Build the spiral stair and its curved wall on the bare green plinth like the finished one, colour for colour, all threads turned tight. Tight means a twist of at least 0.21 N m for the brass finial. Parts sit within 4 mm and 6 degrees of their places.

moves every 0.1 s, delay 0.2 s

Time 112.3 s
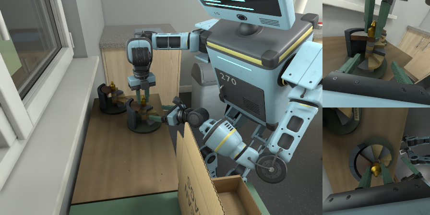C534 R480628451499600500591501541027e478583528 L495641449421528555557500582088e596645370

hold
R500500500500500500511
hold
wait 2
R500501500500487500500 L498501501
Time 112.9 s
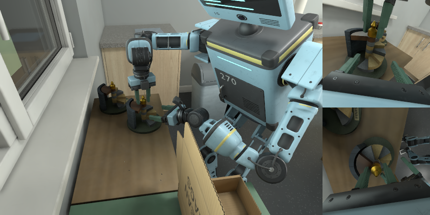C534 R480628451499600500591501541038e478583528 L495641449421528555557500582088e596645370

R500501499500465500500 L495503503
R500501499500451499500 L489505507
R500501500500447499500 L483508511
R500501501499447500500e500498501 L480509514500501500500
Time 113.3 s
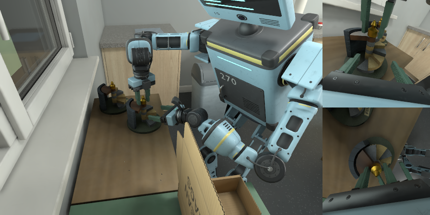C534 R480629450500600500565500576038e478583527 L492643450421528555557500582088e594645372

R500500501499446500500 L481509513
R500499500499446500500 L484508511
R500499499499446500500 L487506509
R500500500499446500500e500498500 L490505507
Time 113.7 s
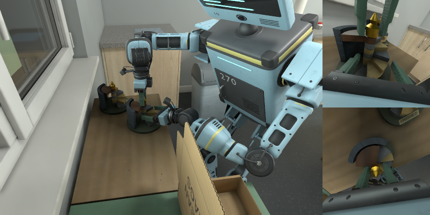C534 R480629451500600500490500599038e478583528 L484646456422528556558500581088e587644378

R500500500500446500500 L493503505
R500500500500447500500
R500500500499447500500 L499501501
R500500500499446500500e500498501 L500500500500500500460
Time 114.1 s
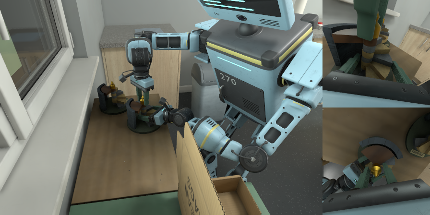C534 R480629451500600500421500561038e478583527 L481648458422527556558500581088e585643381

R500500500499446500500 L500500500500500500460
R500500500499446500500 L500500500500500500460
R500500500500446500500 L500500500500500500460
R500500500500446500500e500497499 L500500500500500500490
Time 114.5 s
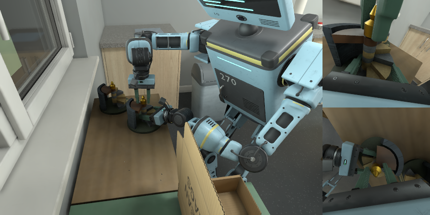C534 R480629451500600500401499484038e478583528 L481648458422527556558500581073e584644381

R500500500500447499500 L500500500500500500490
R500500500499447499500 L500500500500500500490
R500501500499446500500
R500500500499446500500
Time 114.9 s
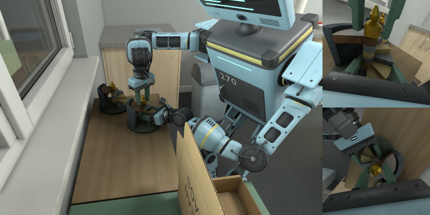C534 R480629451500600500443500418038e478582528 L481648458422528556558500581072e585643381

R500499500500446500500e500497500
R500499500500446500500
R500500500499446500500
R500501500499446500500
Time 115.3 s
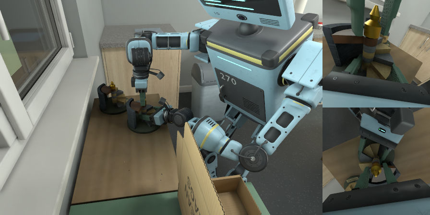C534 R480628451500600500521500402038e478582528 L481648458422528556558500581072e585643381

R500500500500447500500e500498500
R500500500500447500500
R500500500500446500500
R500500500500458500500
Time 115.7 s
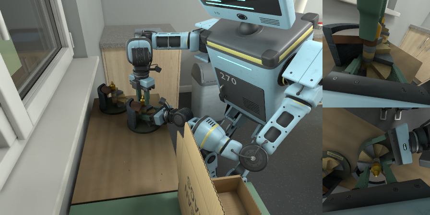C534 R480628451500600500585500448038e478582528 L481648458422528556558500581072e585643381

R500499500500480500500
R500500500
hold
hold
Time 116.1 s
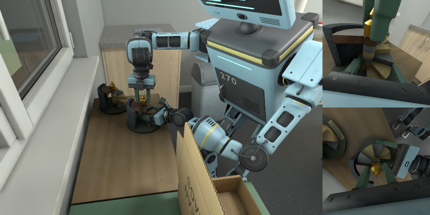C534 R480629451499600500599501483038e478582528 L481648458422528556558500581072e585643381

hold
R501500500500500500462
hold
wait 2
R501500500500503500500
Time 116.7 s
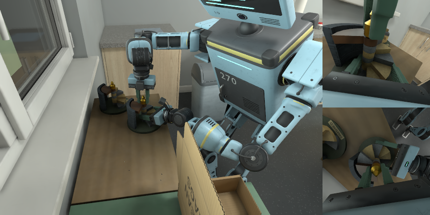C534 R480629451499600500599501483027e478582528 L481648458422528556558500581072e585643381

R501500500500522500500
R501500500500543500500e500498501
R501500500500552500500
R501500500500554500500
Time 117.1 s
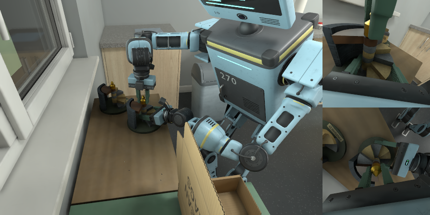C534 R480629451499600500592501462027e478582528 L481648458422528556558500581072e585643381

R501500500501555500500
R501500500501554500500e499498499
R501500500501554500500
R501500500501554500500
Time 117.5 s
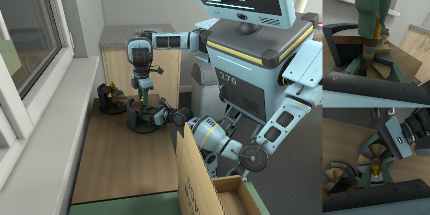C534 R480629451500600500536500407027e478582528 L481648458422528556558500581072e585643381

R500500500501554500500
R500500500501554500500
R500500500501554500500
R500500500501554500500e500497499
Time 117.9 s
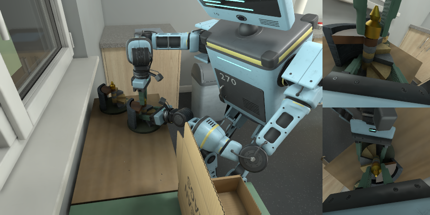C534 R480629451500600499457499410027e478583528 L481648458422528556558500581072e585644381

R500500500501554500500
R500500499501554500500
R500500500501554499500
R500500500501554499500
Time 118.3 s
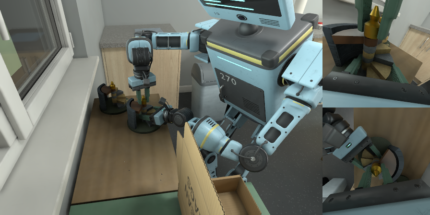C534 R480629451499600500402499479027e478582528 L481648458422528556558500581072e585643381

R500500500501554500500e500498499
R500500500501554500500
R500500500501554500500
R500500500501554500500
